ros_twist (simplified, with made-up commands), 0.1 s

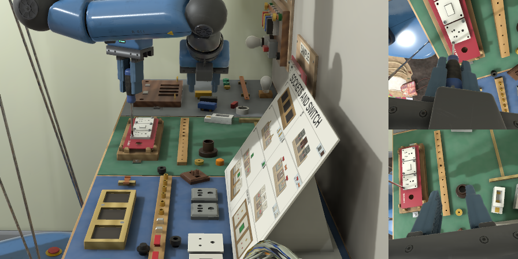R 509 -175 180, 0 67 -75, 100 0 -1, 37. L 349 -87 148, 0 0 -100, 84 -54 0, 22. Base. Camera 487 -1382 510, 0 94 -34, 100 0 1

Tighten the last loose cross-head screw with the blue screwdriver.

right_twist: {linear: {x: 0.000, y: 0.000, z: 0.000}, angular: {x: 0.00, y: 0.00, z: 0.00}}
right_gripper: {position: 0.037}
left_twist: {linear: {x: 0.000, y: 0.000, z: 0.000}, angular: {x: 0.00, y: 0.00, z: -2.24}}
left_gripper: {position: 0.000}
cmd_vel: {linear: {x: 0.000, y: 0.000}, angular: {z: 0.00}}
